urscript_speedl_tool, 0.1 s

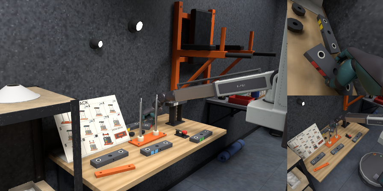R 42 567 1655, 5 99 17, -99 2 14, 48, tips 17 9 123, 24 75 123, 7 71 124, -8 29 70, -17 30 60. Base. Camera 586, 0 21 98, 100 -2 0

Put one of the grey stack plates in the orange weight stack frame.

speedl(in_tool([-0.010, 0.001, -0.034, 0.00, 0.00, 0.00]), a=5)
rq_move(163)
set_thumb([0.000, 0.000, 0.000])
set_index([0.000, 0.000, 0.000])
set_middle([0.000, 0.000, 0.000])
set_ring([0.000, 0.002, -0.011])
set_little([0.000, 0.000, 0.000])
set_base([0.000, 0.000, 0.00])
